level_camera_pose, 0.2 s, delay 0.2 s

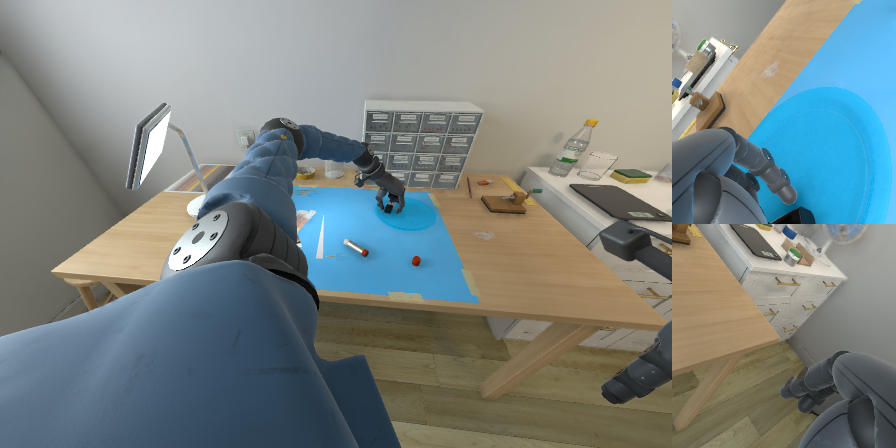R 334 268 88, 0 100 0, 95 0 31, 96, tips 17 -12 122, 29 105 124, 6 106 125, -13 41 67. L 191 453 663, 7 98 16, -97 3 23, 22, tips 17 -20 123, 26 -73 125, 6 -44 75, -13 -40 67. Camera 473, 0 62 78, 100 0 0
R583567272500600500595500531096t500500500i500500500m500500500r500500500 L548613416507598516403503523022t500500500i500500500m500500500r500500500

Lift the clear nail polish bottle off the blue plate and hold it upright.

R583567272500600500595500531065t500519502i498480501m500480500 L547613415507598516403504523013t500495500i499509500r500500499
